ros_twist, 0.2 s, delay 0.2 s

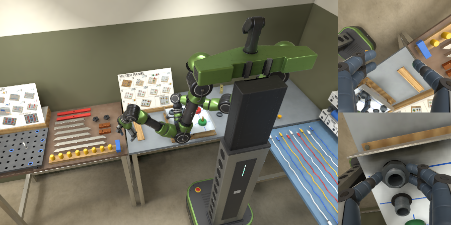R 312 276 76, 0 0 -100, 100 -9 0, 40, tips 0 -28 144, 12 28 146, -12 29 147. L 151 635 261, 0 0 -100, 67 74 0, 64, tips 0 41 145, 12 -40 146, -12 -40 146. Base. Camera -931 596 1423, 72 -15 -68, -22 -98 -2

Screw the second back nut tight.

right_twist: {linear: {x: -0.003, y: -0.001, z: -0.004}, angular: {x: 0.03, y: 0.01, z: -0.61}}
right_gripper: {position: 0.025}
right_thumb: {thumb_x: 0.000, thumb_y: -0.006, thumb_z: 0.001}
right_index: {index_x: 0.000, index_y: 0.005, index_z: 0.000}
right_middle: {middle_x: 0.000, middle_y: 0.005, middle_z: 0.000}
left_twist: {linear: {x: 0.000, y: 0.000, z: 0.000}, angular: {x: 0.00, y: 0.00, z: 0.00}}
left_gripper: {position: 0.064}
left_thumb: {thumb_x: 0.000, thumb_y: 0.000, thumb_z: 0.000}
left_index: {index_x: 0.000, index_y: 0.000, index_z: 0.000}
left_middle: {middle_x: 0.000, middle_y: 0.000, middle_z: 0.000}
cmd_vel: {linear: {x: 0.000, y: 0.000}, angular: {z: 0.00}}
